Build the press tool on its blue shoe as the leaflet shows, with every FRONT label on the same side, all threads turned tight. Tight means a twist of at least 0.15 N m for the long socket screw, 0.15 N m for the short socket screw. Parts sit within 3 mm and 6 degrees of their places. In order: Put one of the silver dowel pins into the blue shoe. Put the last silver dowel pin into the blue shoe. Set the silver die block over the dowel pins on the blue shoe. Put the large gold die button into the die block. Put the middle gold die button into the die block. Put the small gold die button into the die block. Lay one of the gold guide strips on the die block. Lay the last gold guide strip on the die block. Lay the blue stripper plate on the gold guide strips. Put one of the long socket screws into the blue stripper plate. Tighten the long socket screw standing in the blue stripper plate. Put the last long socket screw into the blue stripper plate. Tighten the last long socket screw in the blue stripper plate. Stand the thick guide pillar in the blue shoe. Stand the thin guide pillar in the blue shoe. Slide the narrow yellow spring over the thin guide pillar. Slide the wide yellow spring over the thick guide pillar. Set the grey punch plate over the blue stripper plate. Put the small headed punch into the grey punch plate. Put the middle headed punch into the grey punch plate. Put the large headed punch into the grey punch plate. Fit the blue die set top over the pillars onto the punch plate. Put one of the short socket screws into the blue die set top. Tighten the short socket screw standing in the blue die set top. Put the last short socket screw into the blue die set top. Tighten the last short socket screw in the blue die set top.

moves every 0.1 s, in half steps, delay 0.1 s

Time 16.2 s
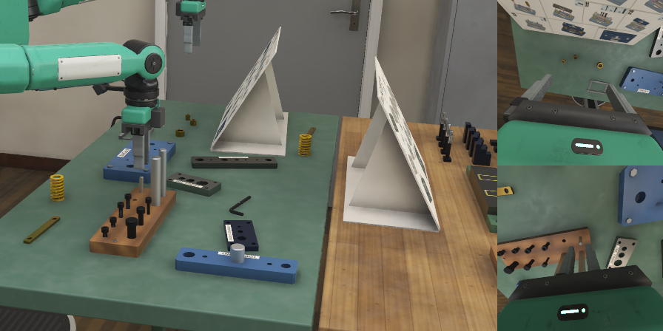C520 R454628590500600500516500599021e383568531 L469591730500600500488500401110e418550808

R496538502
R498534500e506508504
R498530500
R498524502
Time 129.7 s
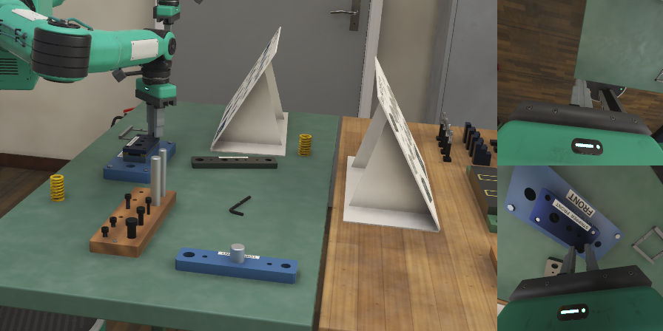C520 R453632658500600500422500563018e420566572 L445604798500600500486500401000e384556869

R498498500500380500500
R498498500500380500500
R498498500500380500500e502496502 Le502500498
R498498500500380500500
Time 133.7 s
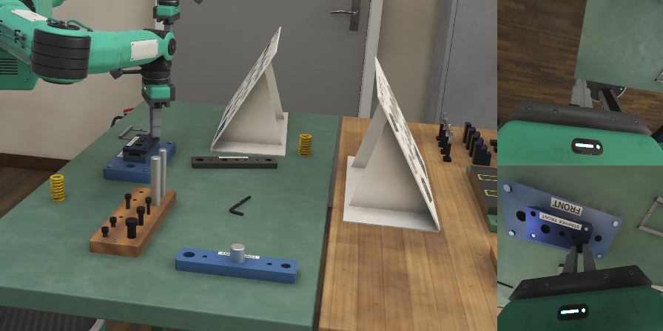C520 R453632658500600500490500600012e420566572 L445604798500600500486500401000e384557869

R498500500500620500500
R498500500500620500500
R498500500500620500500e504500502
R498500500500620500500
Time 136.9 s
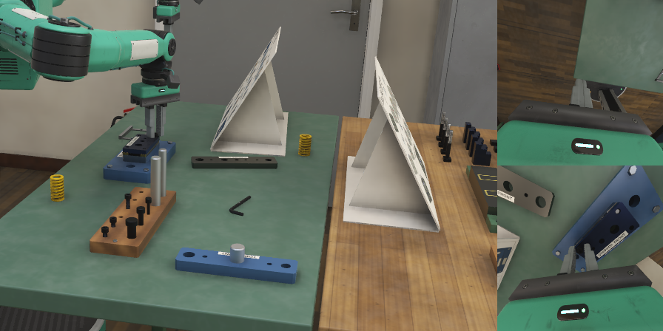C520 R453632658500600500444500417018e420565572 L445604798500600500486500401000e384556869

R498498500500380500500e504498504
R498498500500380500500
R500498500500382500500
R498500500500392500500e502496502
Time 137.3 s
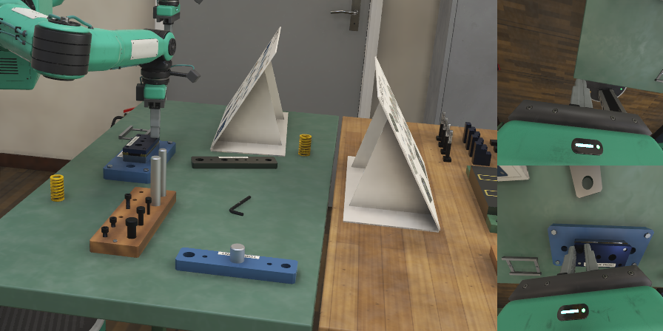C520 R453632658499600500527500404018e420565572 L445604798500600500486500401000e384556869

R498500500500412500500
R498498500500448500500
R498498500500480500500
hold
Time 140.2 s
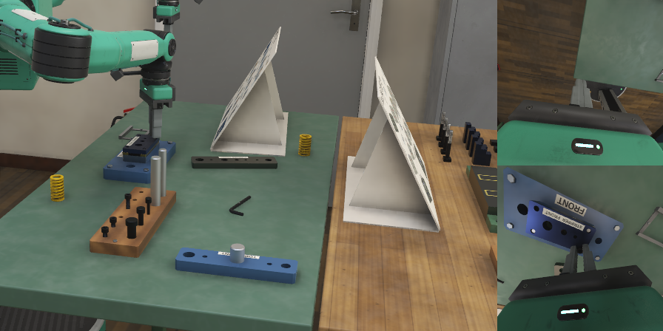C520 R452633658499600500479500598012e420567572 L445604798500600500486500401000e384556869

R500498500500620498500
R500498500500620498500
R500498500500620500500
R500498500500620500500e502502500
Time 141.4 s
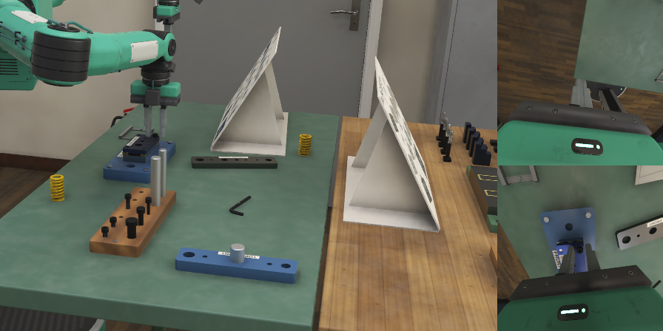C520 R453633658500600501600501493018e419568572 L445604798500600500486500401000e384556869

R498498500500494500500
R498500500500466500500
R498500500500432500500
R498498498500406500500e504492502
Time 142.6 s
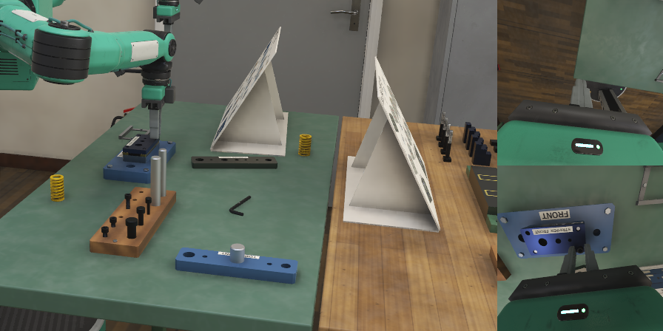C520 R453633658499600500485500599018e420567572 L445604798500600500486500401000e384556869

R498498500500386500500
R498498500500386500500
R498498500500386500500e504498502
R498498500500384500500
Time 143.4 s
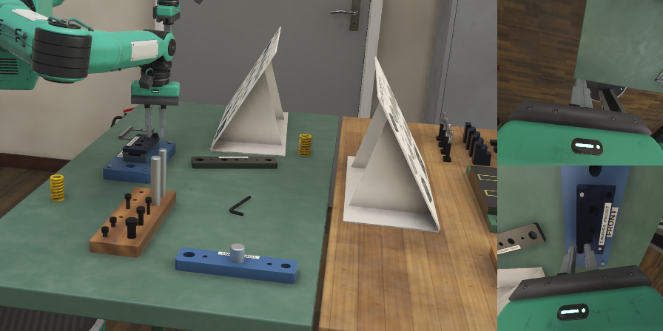C520 R453633658500600500403500474018e420565572 L445604798500600500486500401000e384556869

R498498500500384500500
R498500500500384500500
R498498500500386500500e502498502
R498498500500386500500
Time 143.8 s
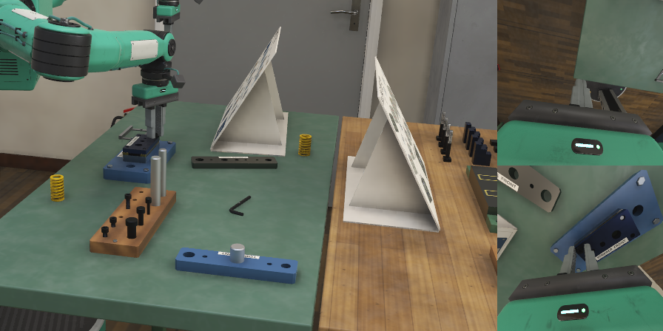C520 R453633658500600500455500410018e420565572 L445604798500600500486500401000e384556869

R498498500500388500500
R498498500500398500500e504494504 Le502498498
R498498500500416500500
R500498500500450500500
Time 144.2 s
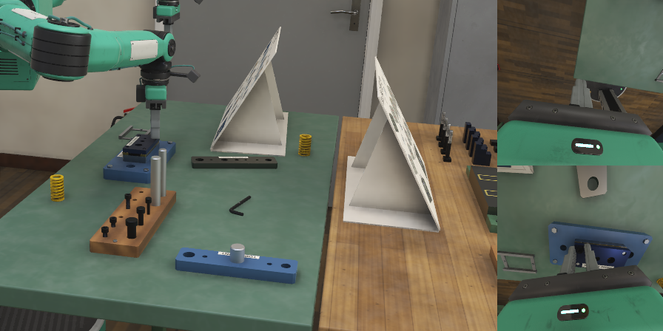C520 R453633658500600501531501405018e420565572 L445604798500600500486500401000e384556869

hold
hold
R498498500500500500500
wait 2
R498498500500500500482
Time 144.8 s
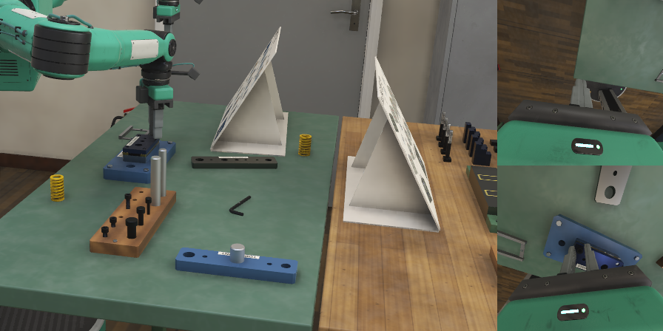C520 R453633658499600501544501410018e420565572 L445604798500600500486500401000e384556869

hold
hold
hold
R498498498498506500500
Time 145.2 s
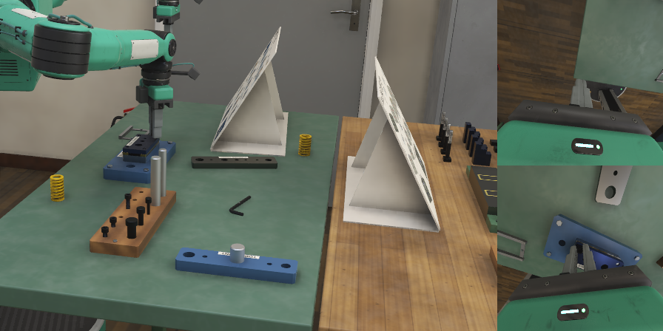C520 R453633658499600501544501410012e420565572 L445604798500600500486500401000e384556869

R498498498498534500500
R498498500500566500500
R498498500500592498500
R498498500500606498500e504498504
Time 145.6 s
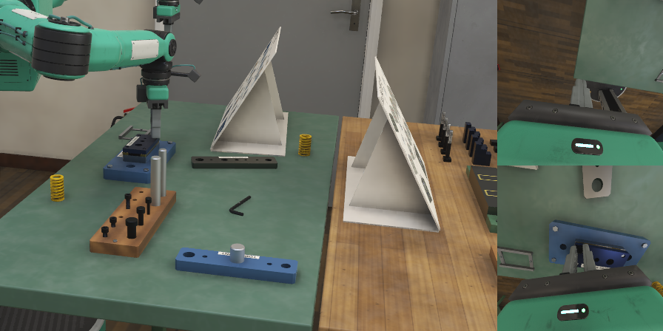C520 R453633658500600500503500400012e420565572 L445604798500600500486500401000e384556869

R498500500500612500500 Le502502500
R498500500500614500500
R498500500500614500500e502504500
R498500500500614500500
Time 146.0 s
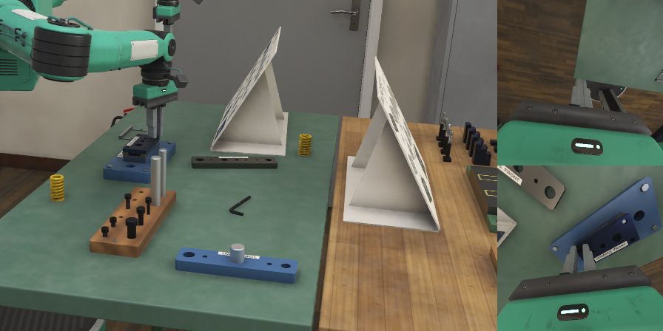C520 R453633658500600500429500430012e420566572 L445604798500600500486500401000e384556869

R498500500500614500500
R498500500500614500500e504500502
R498500500500614500500
R498500500500614500500
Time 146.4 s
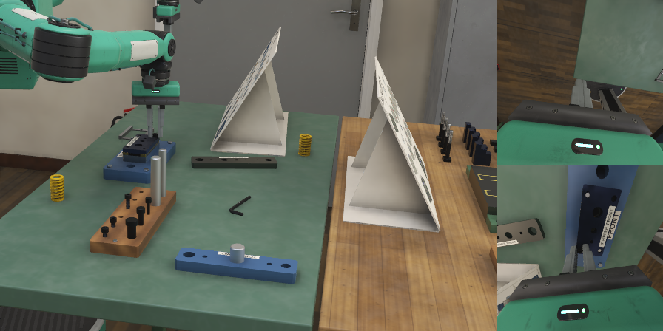C520 R453633658500600500400500506012e420566572 L445604798500600500486500401000e384555869

R500500500500614500500
R500500500500614500500e504498502 Le502498498
R500500500500614500500 Le504508498
R500500500500614500500
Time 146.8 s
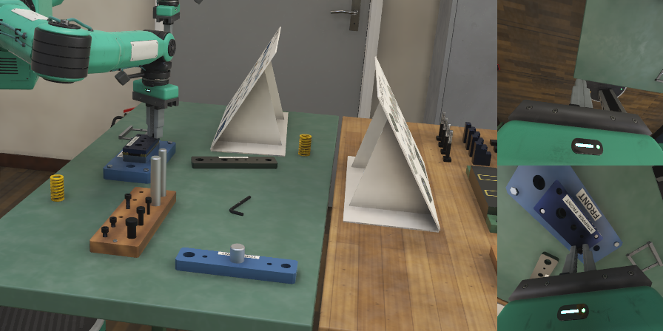C520 R452633658500600500438500578012e420566572 L444604798500600500486500401000e384556869

R500500500500614500500
R500500500500614500500
R500500500500614498500e504498502
R498500500500614498500
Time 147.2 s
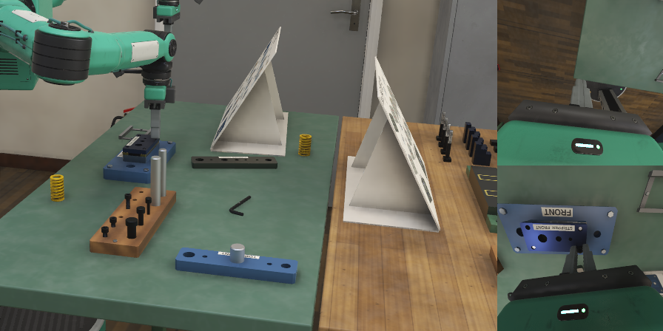C520 R453633658500600500516500599012e420567572 L445604798500600500486500401000e384556869

R496500500500614500500
R496500500500616502500
R498500500500616500500
R498500500500614500500e504496502
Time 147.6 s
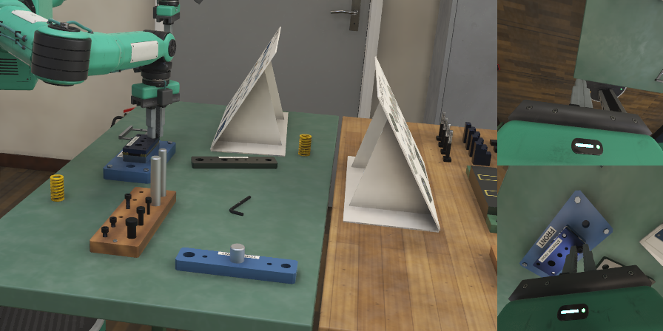C520 R453633658500600500584500555012e420568572 L445604798500600500486500401000e384556869

R498500500500602500500
R498498500500584500500
R498498500500550500500
R500498500500520500510
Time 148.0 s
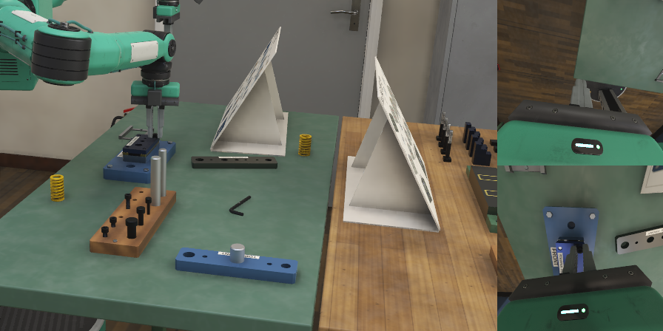C520 R453633658499600500600501499011e420567572 L445604798500600500486500401000e384557869

R500498500500504500506
hold
hold
hold
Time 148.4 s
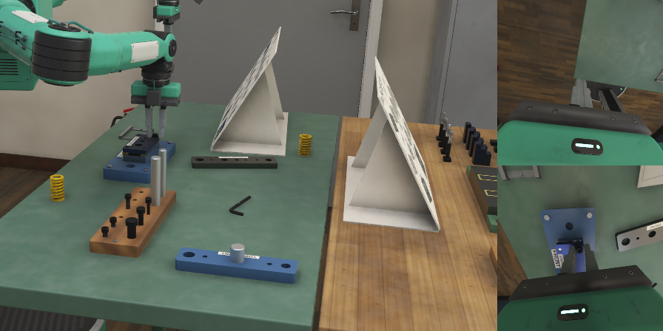C520 R453633658499600500600501498017e420567572 L445604798500600500486500401000e384557869

hold
R496480500
R496460494500496500500
R498444472500480498500
R497442446500462500508
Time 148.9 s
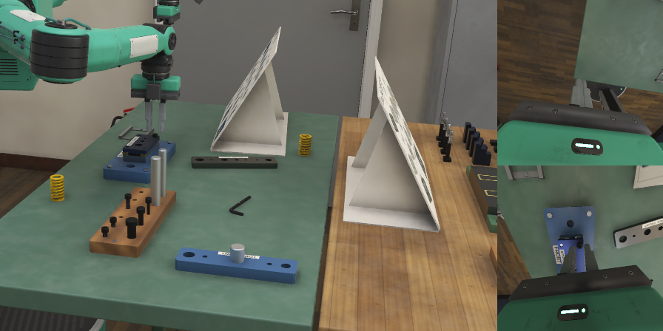C520 R453626656500600500600500504017e417566570 L445604798500600500486500401000e384557869

R495458420500444500500
R495482402500430500500
R495494392500424500500
R495496392500422500500
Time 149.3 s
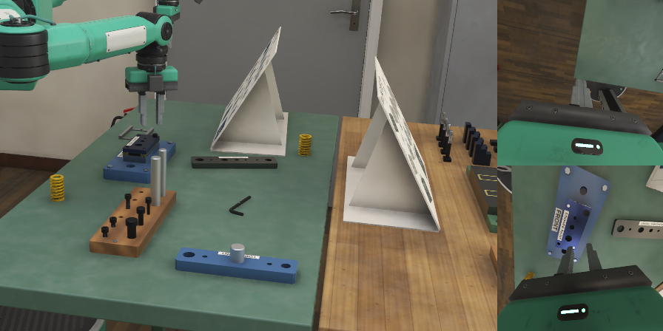C520 R452620636500600501587500549025e398566561 L445604798500600500486500401000e384557869

R497494394498422500500
R497494394498422500500
R497494394500422500500
R495494394500422500500
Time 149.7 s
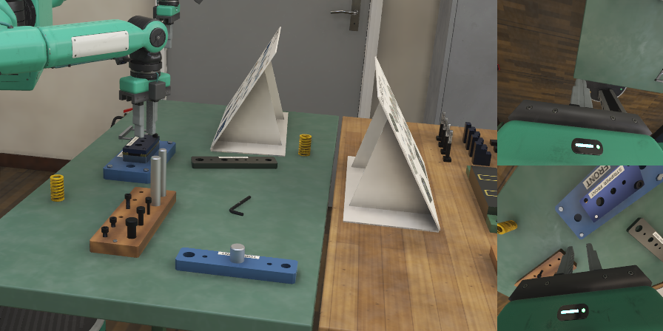C520 R452620613499600501547500588025e379566556 L445604798500600500486500401000e384557869

R495492394498422498500e436508493 Le502500500
R495494394498422498500e444510495
R497494396500422498500e452508499
R497494396500422500500e462504500
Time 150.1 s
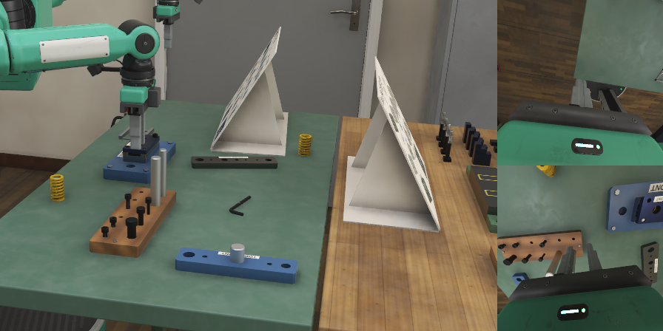C520 R451619590500600500492500600025e366568555 L445604798500600500486500401000e384557869

R497496398498424500500e468502500
R495506404498430500500e472500500
R495528430498448500500e480498500
R498546458500468498500e492502502
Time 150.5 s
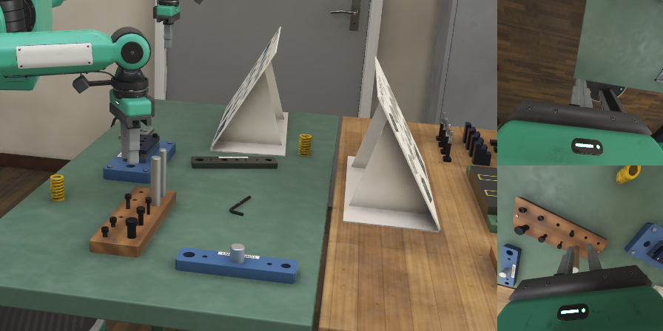C520 R451621571500600500447500585025e359568555 L445604797500600500486500401000e384557869

R500546482500484498500
R500534496
R496518502
hold
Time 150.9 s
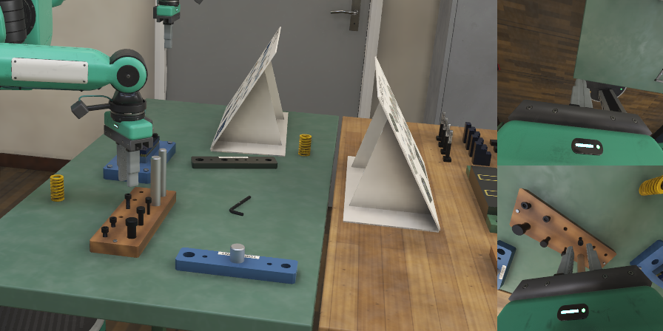C520 R451629568500600500441500581025e359568555 L445604797500600500486500401000e384556869

hold
hold
hold
R498514502
R498530502498500500500
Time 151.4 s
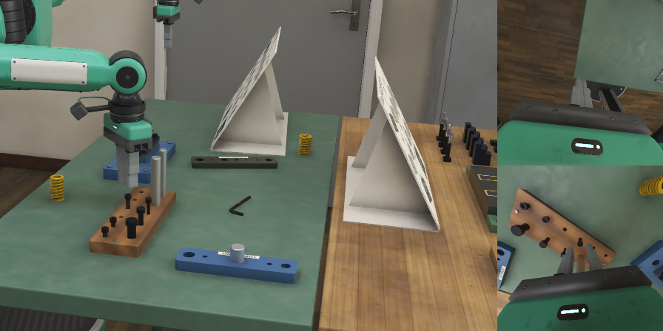C520 R451629568500600500441500581025e359568555 L445604797500600500486500401000e384556869

R498534502
R498526502
R498514502500500500500
hold
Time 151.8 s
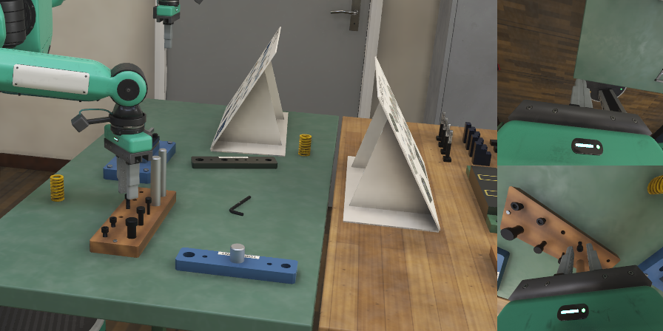C520 R451636568500600499441500581025e360567555 L445604797500600500486500401000e384556869

hold
R498496500500500500474
hold
hold
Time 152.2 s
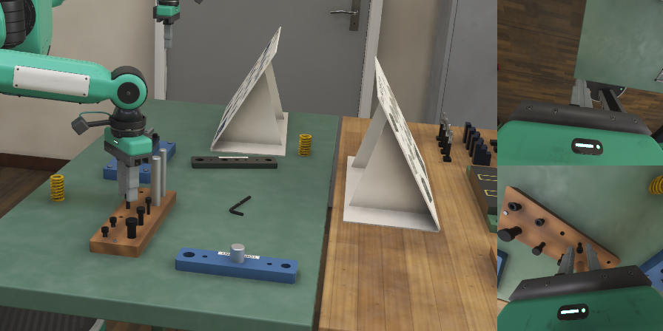C520 R451636568500600500441500581012e360567555 L445604797500600500486500401000e384556869

R498498502
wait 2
R498480502
R498460502500498500500
R496436508500490500500
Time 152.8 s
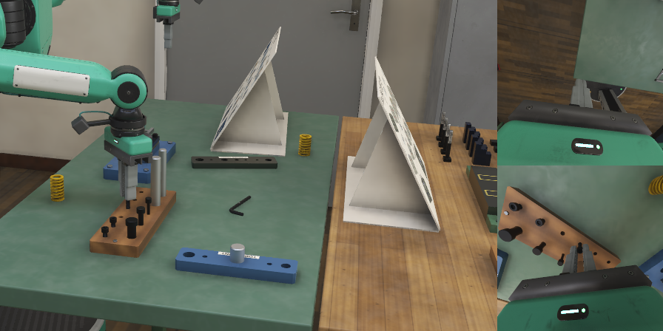C520 R451634569500600500441500581012e359567555 L445604797500600500486500401000e384556869

R494426520500478500500e498506500
R490442538500456500500e502506500
R489466552500434500500e506504500
R489482560500424500500e512500500
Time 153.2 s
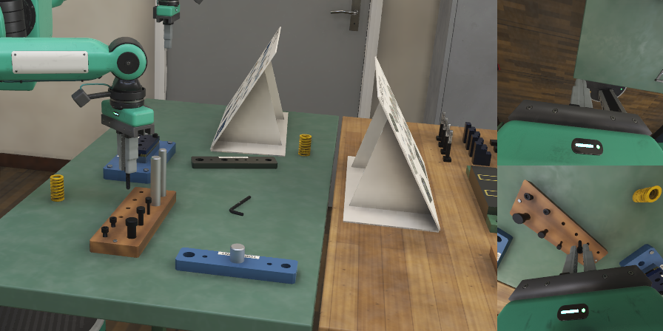C520 R450622574500600500423500564012e359568555 L445604798500600500486500401000e384557869

R487488562500424500500e512500500
R487488562500424500500e514500500
R487488562500424500500
R487488562500424502500
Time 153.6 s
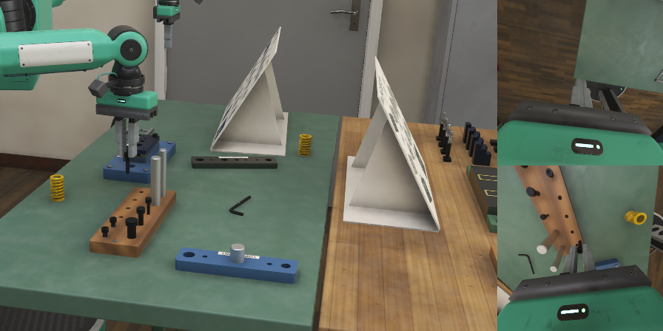C520 R448619587500600499401500513012e361568555 L445604798500600500486500401000e384556869

R487490560500424502500
R487490560502424500500
R487488560502422500500
R487488560500422500500
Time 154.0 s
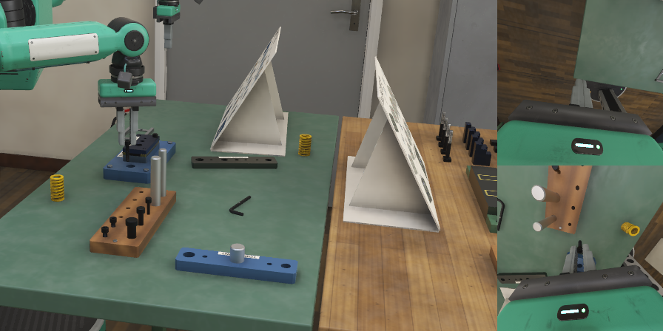C520 R445617599500600500409500458012e365567555 L445604798500600500486500401000e384556869

R487488560500424500500e534502502
R489488562500424500500e538502504
R489488562500424500500e540500502
R489488560500424500500
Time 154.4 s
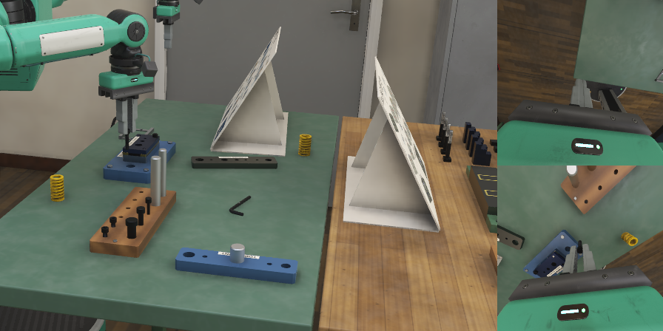C520 R443615612500600500446500416012e372567555 L445604798500600500486500401000e384557869

R487490560500424502500
R487488560500424502500
R487488560500424500500
R487490558502426500500
